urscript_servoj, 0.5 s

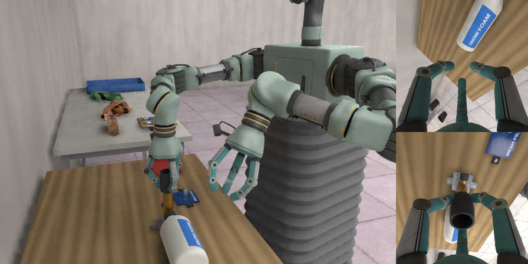R joints 85 12 -89 76 -129 107 65, 560 -28 990, 0 0 -100, -82 57 0, 34, tips 0 -25 146, 23 12 146, -20 13 145. L joints 78 48 -72 121 -158 112 -104, 542 222 1074, 50 0 -87, -62 -69 -36, 36, tips 0 26 147, 22 -13 147, -22 -13 147. Torso joints 448. Base. Camera 968 776 1433, -51 -80 -31, -84 54 -1
servoj([1.4812, 0.2148, -1.5610, 1.3233, -2.2532, 1.8664, 1.1261]) # right
rq_move(195) # right
set_thumb([0.000, -0.025, 0.146]) # right
set_index([0.023, 0.012, 0.146]) # right
set_middle([-0.020, 0.013, 0.145]) # right
servoj([1.3567, 0.8357, -1.2540, 2.1175, -2.7540, 1.9512, -1.8155]) # left
rq_move(191) # left
set_thumb([0.000, 0.026, 0.147]) # left
set_index([0.022, -0.013, 0.147]) # left
set_middle([-0.022, -0.013, 0.147]) # left
set_torso([0.448])
set_base([0.000, 0.000, 0.0000])

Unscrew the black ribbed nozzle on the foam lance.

servoj([1.5714, 0.2118, -1.7047, 1.3193, -2.0686, 1.7340, -0.0444]) # right
rq_move(221) # right
set_thumb([0.000, 0.010, 0.125]) # right
set_index([-0.017, -0.014, 0.112]) # right
set_middle([0.021, -0.007, 0.112]) # right
servoj([1.3677, 0.8327, -1.2532, 2.1151, -2.7481, 1.9593, -1.8203]) # left
rq_move(190) # left
set_index([0.023, -0.013, 0.147]) # left
set_middle([-0.023, -0.013, 0.147]) # left
set_torso([0.443])
set_base([0.000, 0.000, -0.0001])
